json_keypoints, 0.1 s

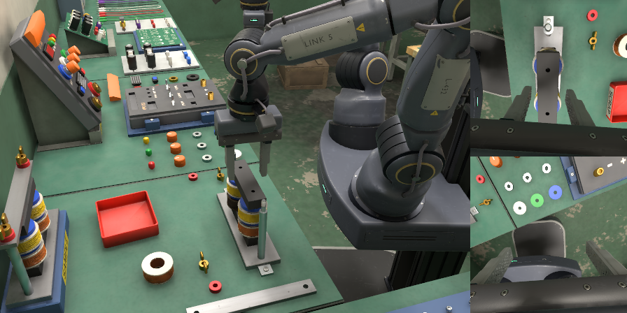R 360 -112 233, 0 0 -100, 0 -100 0, 110. L 372 255 149, 0 0 -100, 97 23 0, 50. Base. Camera 378 906 604, 2 -84 -55, -100 -2 0
{"right": {"points": [360.3, -112.2, 353.4, 360.1, -47.3, 233.3, 360.1, -177.3, 233.4]}, "left": {"points": [372.3, 254.6, 268.9, 406.3, 263.1, 148.8, 337.8, 247.1, 148.9]}, "base": [0.0, 0.0, 0.000]}

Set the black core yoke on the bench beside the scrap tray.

{"right": {"points": [360.1, -112.0, 353.4, 360.0, -47.0, 233.4, 360.0, -177.0, 233.4]}, "left": {"points": [372.3, 247.8, 248.2, 405.8, 257.7, 128.1, 338.6, 237.0, 128.3]}, "base": [0.1, -0.1, 0.000]}
